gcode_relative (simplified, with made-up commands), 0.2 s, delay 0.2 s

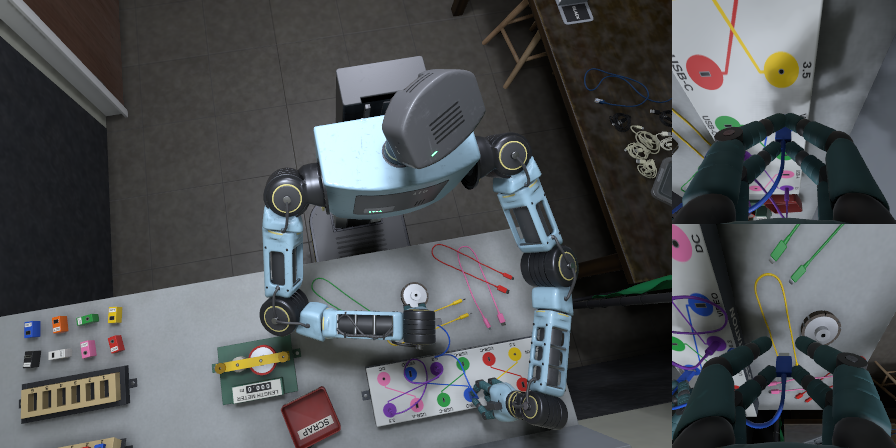R 394 29 132, 0 19 -98, -100 0 0, 23, tips 19 -20 131, 19 20 131, -19 15 131, -19 -15 131. L 605 159 84, -2 -25 -97, 100 -5 0, 0, tips 19 6 129, 19 -5 128, -19 -10 131, -19 9 131. Base. Camera 361 -188 1209, -24 5 -97, 18 98 0

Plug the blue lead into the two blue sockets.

T1 G91 G1 X0.0 Y0.0 Z0.0 A0.0 B0.0 C0.0 S23.2
T2 G91 G1 X0.9 Y-0.3 Z-3.9
T2 M100 (thumb) 0.0 1.0 1.0
T2 M100 (middle) 0.0 -1.0 0.5
